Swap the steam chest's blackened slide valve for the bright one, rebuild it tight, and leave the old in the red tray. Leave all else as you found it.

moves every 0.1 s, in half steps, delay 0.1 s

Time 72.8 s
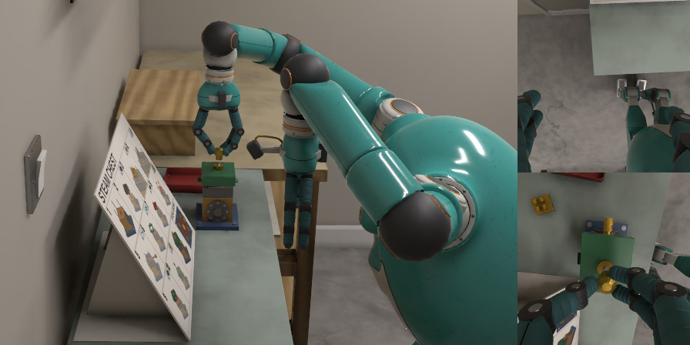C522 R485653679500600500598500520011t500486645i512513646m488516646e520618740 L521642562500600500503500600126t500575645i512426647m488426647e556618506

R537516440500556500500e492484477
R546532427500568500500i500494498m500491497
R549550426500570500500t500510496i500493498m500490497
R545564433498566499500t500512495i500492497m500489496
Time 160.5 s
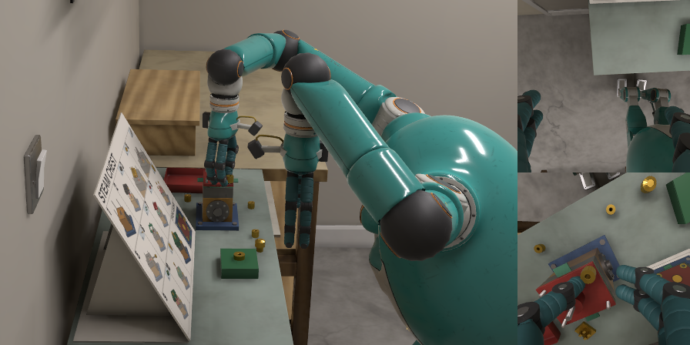C522 R488666670501600500466500406029t500474646i512521647m488520646e518615736 L520642562500600500503500600126t500575645i512426647m488426647e557618506

R551496539t500503499
R538498509t500499500
R533502493m500493498
R528502486t500498501m500488498
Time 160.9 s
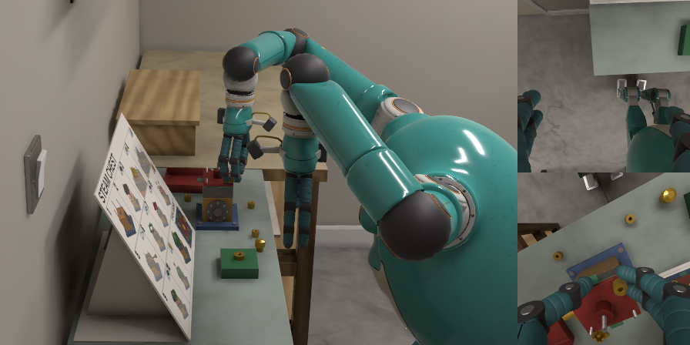C522 R496666675499600499466499406030t500480645i512522647m488531648e524615744 L520642561500600500503500600126t500575645i512426647m488426647e557618506

R494500465m500486497
R458500443t500499500m500489497e461492442
R451502460m500498500
R464502492m500502501
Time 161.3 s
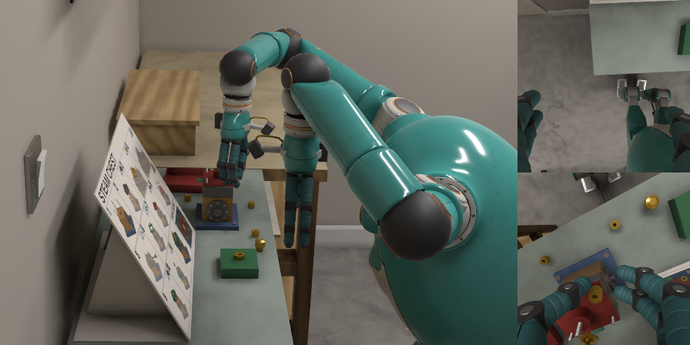C522 R493666667501600500466500406025t500477646i512521647m488517645e520614738 L521642562500600500503500600126t500575645i512426647m488426647e557618506

R465500510t500504499m500504501
R463502518t500508499
R497502535t500512498
R540500551t500511498
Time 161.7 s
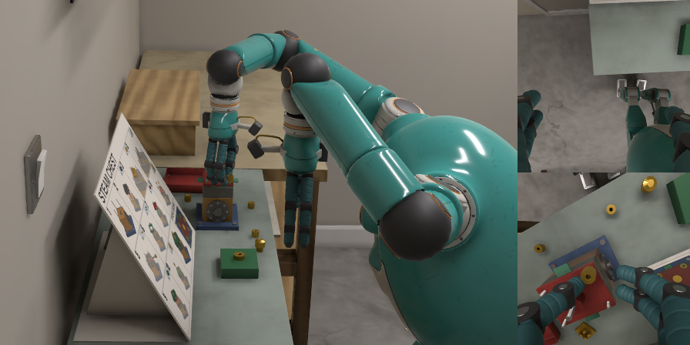C522 R488666670501600500466500406029t500475646i512521647m488521646e518615736 L520642562500600500503500600126t500575645i512426647m488426647e557618506

R550498538t500503499
R537500511t500499500
R533502493t500497501m500494499
R528500486m500488498
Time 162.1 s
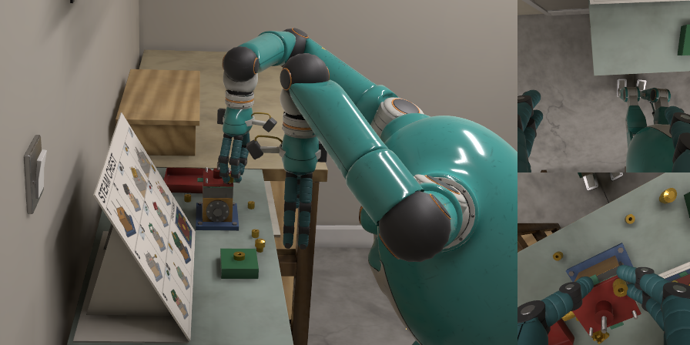C522 R496666675499600499466499406029t500480645i512522647m488531648e524615744 L520642561500600500503500600126t500575645i512426647m488426647e557618506

R494500465m500486497e478490465
R460500444t500499500m500489498
R451502460m500498500
R464502492m500502501
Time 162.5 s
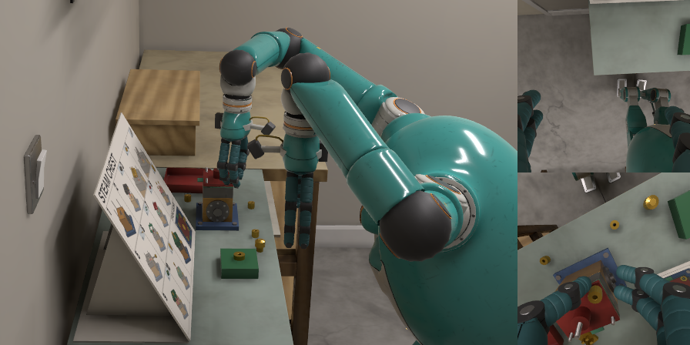C522 R493666667501600500466500406025t500477646i512521647m488517646e520614738 L521642562500600500503500600126t500575645i512426647m488426647e556618506

R465500510t500504499m500504501
R460502519t500507498
R496502537t500512498
R541500554t500511498
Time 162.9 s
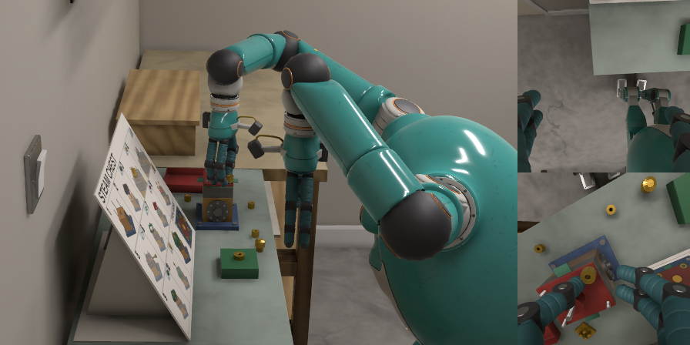C522 R488666670501600500466500406029t500474646i512521647m488520647e518615736 L520642562500600500503500600126t500575645i512426647m488426647e557618506

R550498538t500503499
R536500508t500499500
R533502493m500494498
R528500490t500498501m500489498e504488497
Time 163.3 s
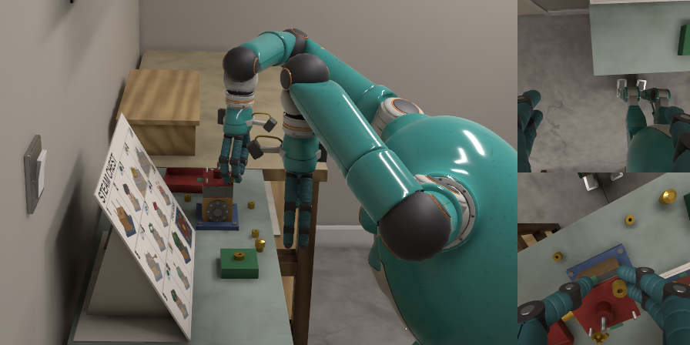C522 R496666675500600499466499406029t500480645i512522647m488530648e524615744 L520642561500600500503500600126t500575645i512426647m488426647e557618506

R509500480m500488497
R486500467500502500500t500499500m500491498
R467502485501516498500m500498500
R462502511500528500500m500502501
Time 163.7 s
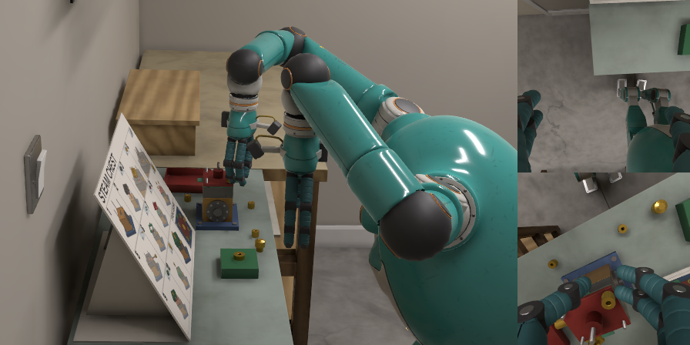C522 R497666670500600500464500407024t500478646i512521647m488518646e522614741 L521642562500600500503500600126t500575645i512426647m488426647e557618506

R475500516500520500500
R491500509
hold
hold
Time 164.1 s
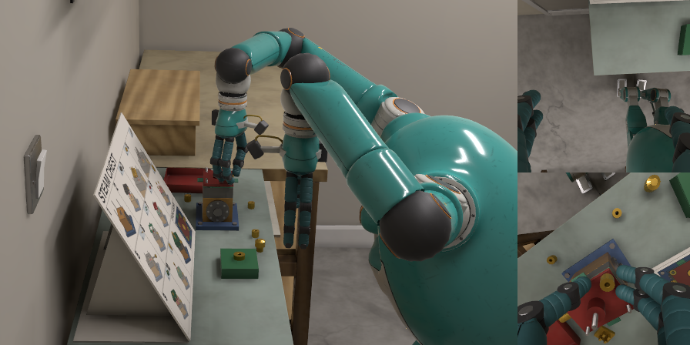C522 R492666673501600500454500411026t500478645i512521647m488520647e522614741 L521642562500600500503500600126t500575645i512426647m488426647e557618506

Rt500504500i500495500m500496500
Rt500505500i500494500m500495500
Ri500494500m500495500
Rt500505500i500494500m500495500
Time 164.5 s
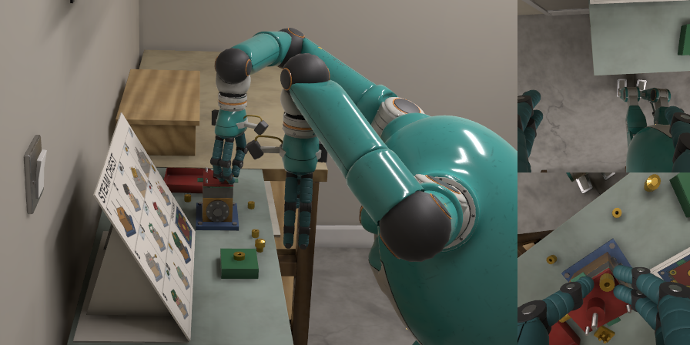C522 R492666673500600500454500411018t500482645i512517647m488517647e522615741 L521642562500600500503500600126t500575645i512426647m488426647e557618506

Rt500505500i500494500m500495500
Rt500505500i500494500m500495500
Rt500505500i500494500m500495500
Rt500505500i500499499m500500499
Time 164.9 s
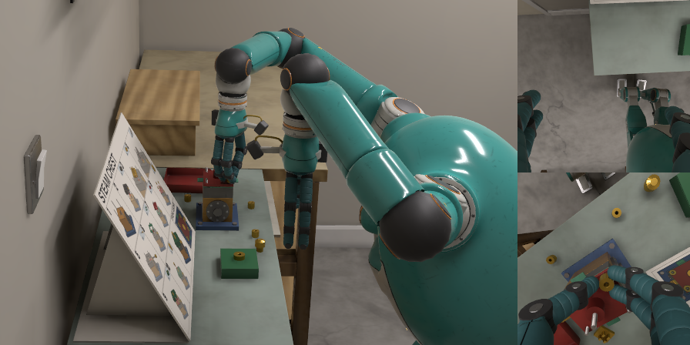C522 R492666673500600500454500411008t500487646i512512647m488513647e522615741 L521642562500600500503500600126t500575645i512426647m488426647e557618506

Rt500502498i500497498m500497498
R500500500t500505497i500494497m500494497
Rt500507496i500491497m500491497
Ri500492497m500492498
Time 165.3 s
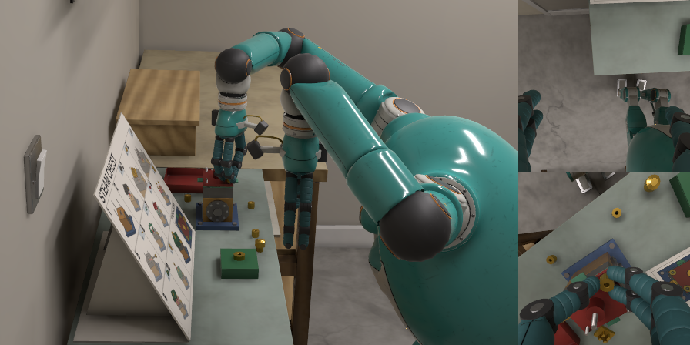C522 R492666673500600500454500411006t500488645i512511647m488512646e522615741 L521642562500600500503500600126t500575645i512426647m488426647e557618506

hold
Ri500495498m500494498
R500498500500494500500
R500496500500464500500
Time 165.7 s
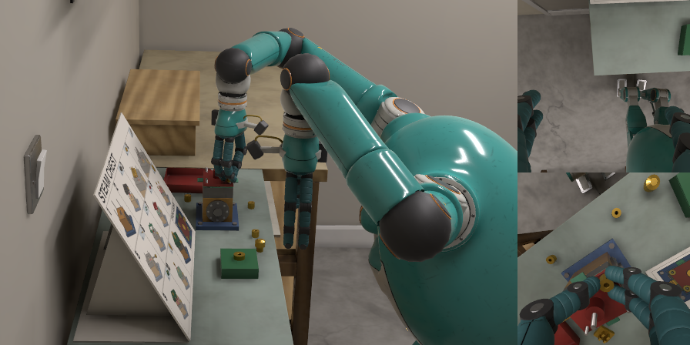C522 R492666673500600500454500411005t500488645i512510646m488511647e522614741 L521642562500600500503500600126t500575645i512426647m488426647e557618506

R499498502500430500500
R497500501500414500500e497508501
R498498499498416499500
R498496499498448499500
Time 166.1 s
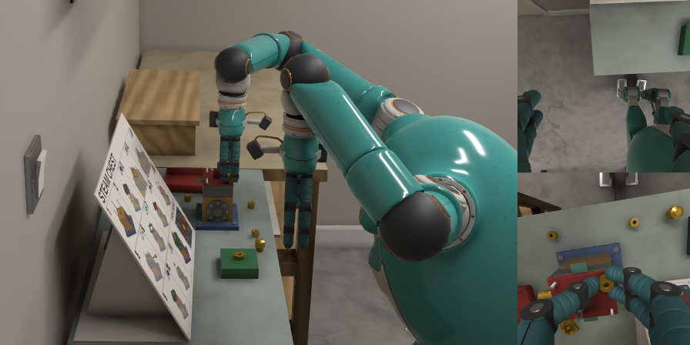C522 R492665673500600500504500400005t500488645i512510646m488511647e521616741 L521642562500600500503500600126t500575645i512426647m488426647e556618506

R500496500500482500500
hold
hold
hold
R500494500
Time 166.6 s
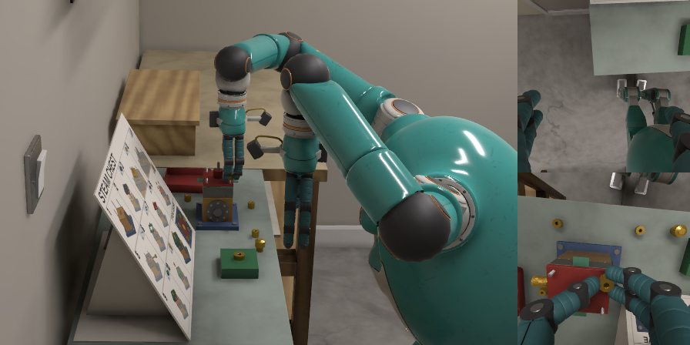C522 R492665673500600500520500402005t500488645i512510646m488511647e521617741 L521642562500600500503500600126t500575645i512426647m488426647e556618506

R500486500
R500480500
R506478501500502500500
R525492504500508500500
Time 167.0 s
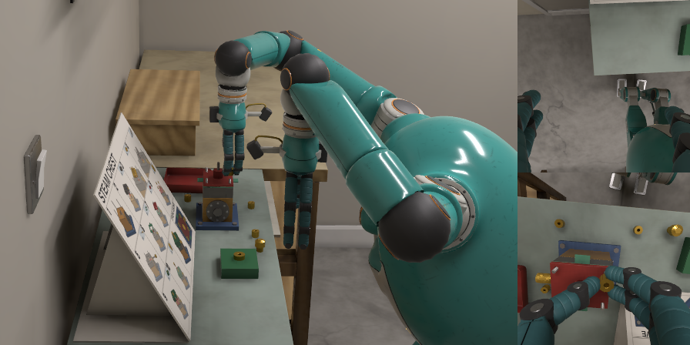C522 R492661673500600500520500402005t500488645i512510646m488511647e521616740 L521642562500600500503500600126t500575645i512426647m488426647e556618506

R543512509499514502500
R559540514499522502500
R564564516499530502500e526512537
R551584519500534500500e521516532
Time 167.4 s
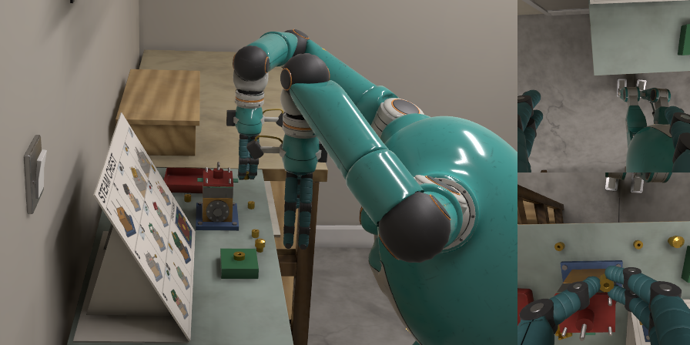C522 R502667675499600500506500400005t500488645i512510646m488511647e524616745 L521642562500600500503500600126t500575645i512426647m488426647e556618506

R530590516499534502500
R509586512497530501500
R495572509498522499500
R493548505500512500500
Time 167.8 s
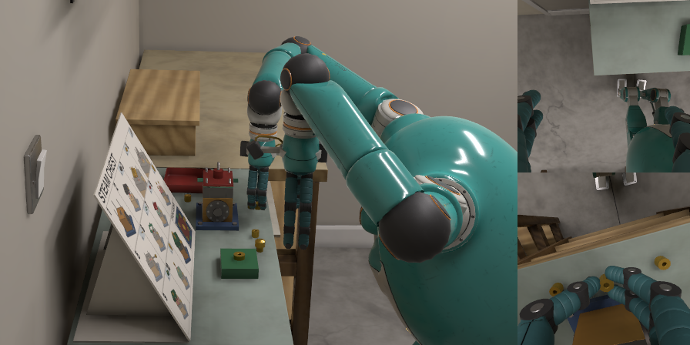C522 R507685678498600499482499402005t500488645i512510646m488511647e527622751 L521642562500600500503500600126t500575645i512426647m488426647e556618506

R497526501
R500514500
R500510500
R500506500
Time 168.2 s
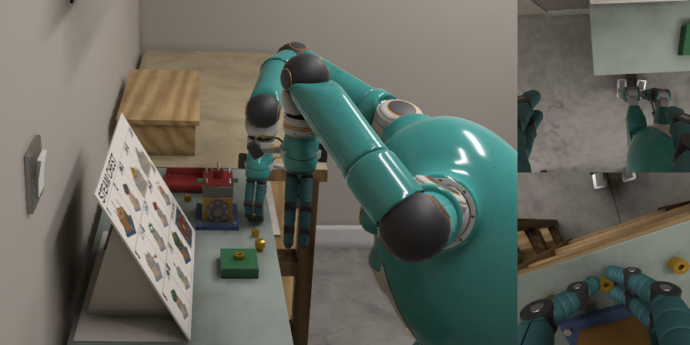C522 R506691678498600499479499402005t500488645i512510646m488511647e526625751 L521642562500600500503500600126t500575645i512426647m488426647e556618506

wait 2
Rt500504499i500498500m500497499
Rt500501500i500500501m500499500
Rt500498500i500501500m500502500
Rt500497500i500503500m500503500
Rt500496500i500504500m500504500
Rt500494500i500509500m500507500
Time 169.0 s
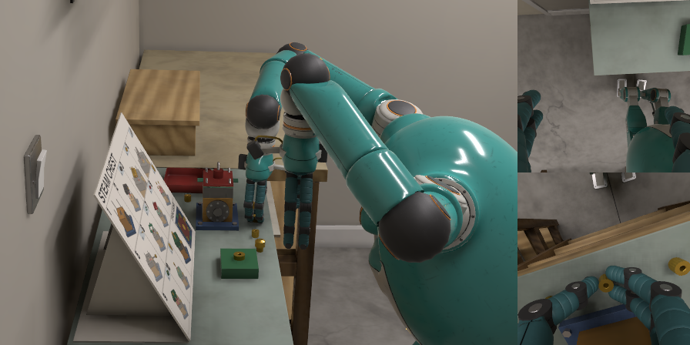C522 R506692678498600499479499402008t500486645i512511647m488513647e526625751 L521642562500600500503500600126t500575645i512426647m488426647e556618506

Rt500493500i500510500m500507500
Rt500493500i500510500m500504500
Rt500494500i500507500
Rt500496501
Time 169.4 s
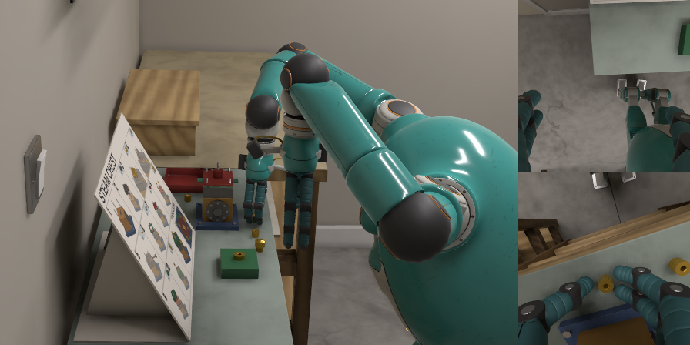C522 R506692678498600499479499402022t500479645i512519646m488519647e526625751 L521642562500600500503500600126t500575645i512426647m488426647e556618506

R500496500t500500501i500501500m500499500
R500486500t500505499i500496499m500497499
R500480500t500509497i500493498m500494498
R500482500t500508497i500492498m500494498
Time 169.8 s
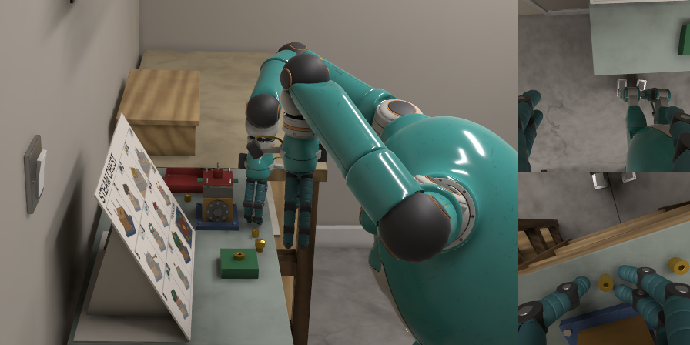C522 R506690678498600499479499402025t500478645i512522646m488518646e526625751 L521642562500600500503500600126t500575645i512426647m488426647e556618506

R500488500t500498501i500502501m500502501
R500494500t500499501i500501501m500501501
Rt500496503i500502502m500505502
Rt500498501
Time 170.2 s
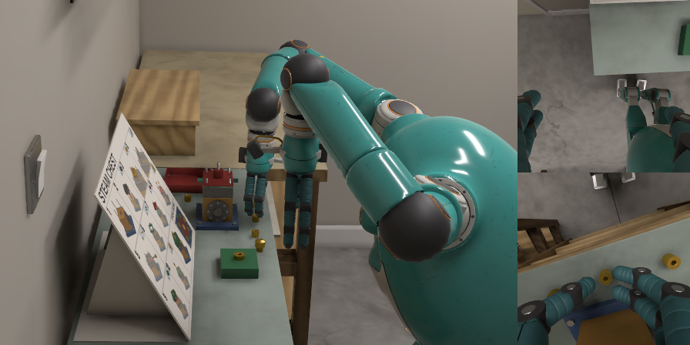C522 R506688678498600499479499402018t500482644i512519646m488516646e526624751 L521642562500600500503500600126t500575645i512426647m488426647e556618506

hold
R500488500500504500500t500494500i500505500m500506500
R500468500500510500500
R502444501498522499500t500496500e515468501
R501418503498538499500
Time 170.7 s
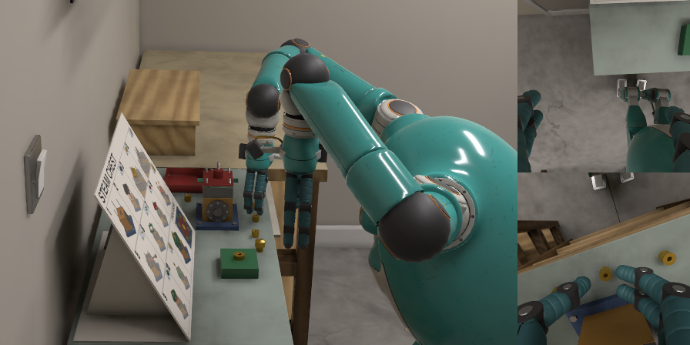C522 R506684679497600499476499403028t500476645i512522647m488522647e527622751 L521642562500600500503500600126t500575645i512426647m488426647e556618506

R494410503500554500500
R486420504501570498500
R469432503500582496500
R446436503499592497500e495468475
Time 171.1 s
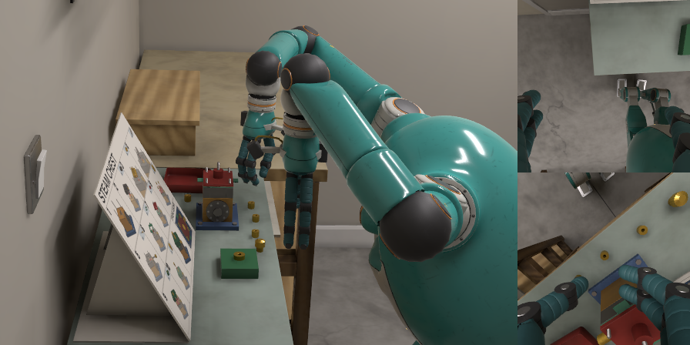C522 R506666679498600499440498420031t500475645i512524647m488524647e530614750 L521642562500600500503500600126t500575645i512426647m488426647e556618506

R433448502501590498500e489470469
R429468500503580499500
R436490500503562499500
R454508500502540501500
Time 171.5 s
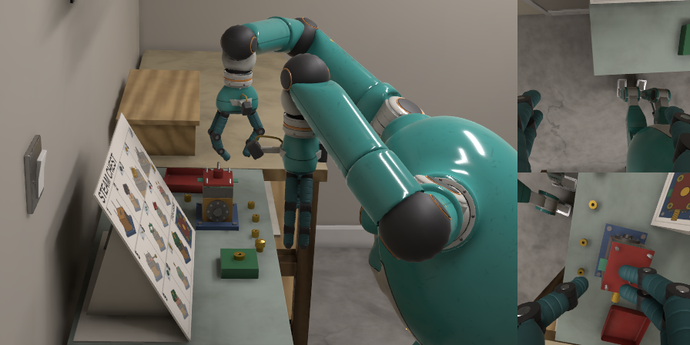C522 R492655680500600500404500473031t500475645i512524647m488524647e528609744 L521642562500600500503500600126t500575645i512426647m488426647e556618506

R475514500501520503500
R491508500499508502500
hold
R500500500
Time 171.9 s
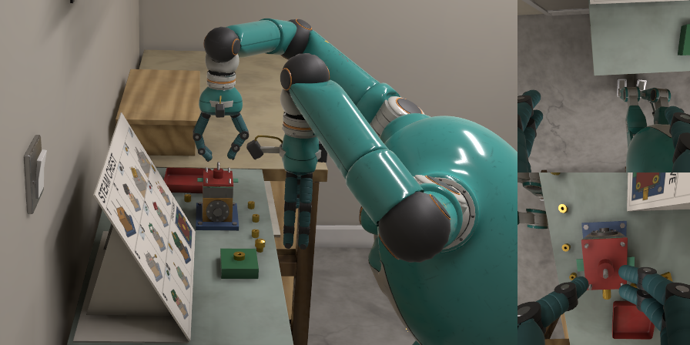C522 R486657680500600500400500493031t500475645i512524647m488524647e525609742 L521642562500600500503500600126t500575645i512426647m488426647e556618506

hold
R500508500
R500520500
R502530501499500502500
